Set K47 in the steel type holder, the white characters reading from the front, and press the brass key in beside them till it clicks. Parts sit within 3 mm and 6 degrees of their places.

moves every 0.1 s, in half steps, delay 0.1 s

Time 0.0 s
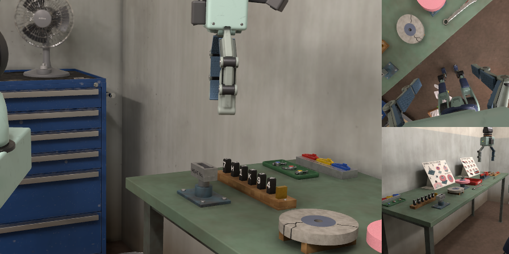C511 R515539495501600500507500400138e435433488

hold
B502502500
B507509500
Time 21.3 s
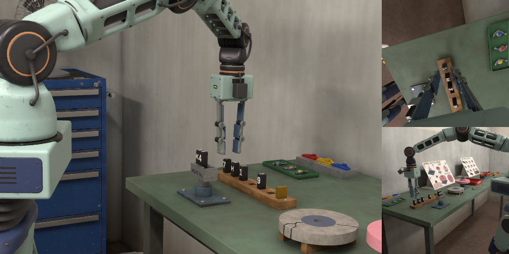C511 R527587642500600499588501547034e493489566

hold
hold
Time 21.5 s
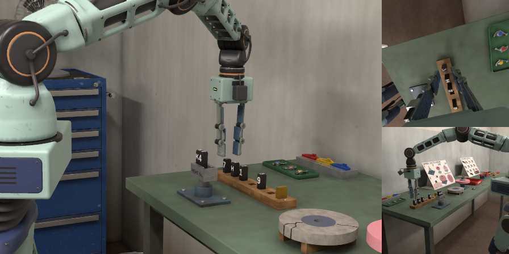C511 R527588642500600500588500547034e493490566

hold
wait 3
R498510500
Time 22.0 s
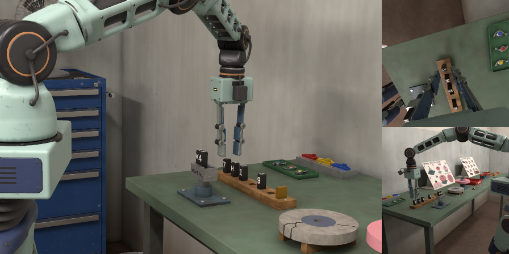C511 R527588642500600500588500547034e493490566

R498518500
R498526500
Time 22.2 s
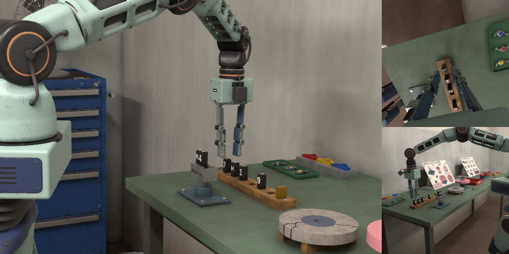C511 R527589642500600500588500547034e493490566

R500526500
R498524498
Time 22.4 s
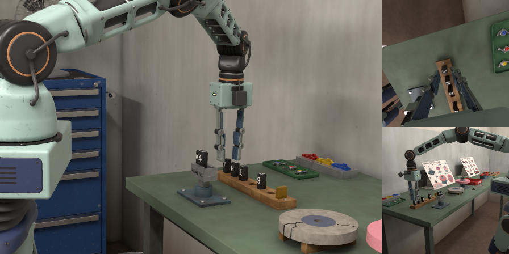C511 R527593642500600500588500547034e493492567

R500514500
R500506500
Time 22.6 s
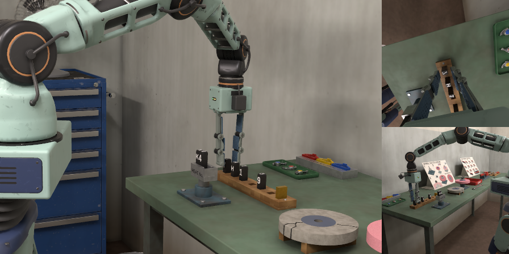C511 R527594642500600500588500547034e493493567

hold
R500502500500500500466
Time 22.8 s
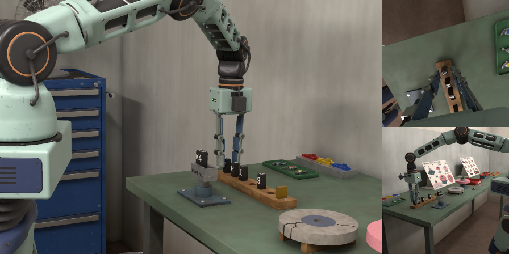C511 R527595642500600500588500547034e493493567

R500500500
hold
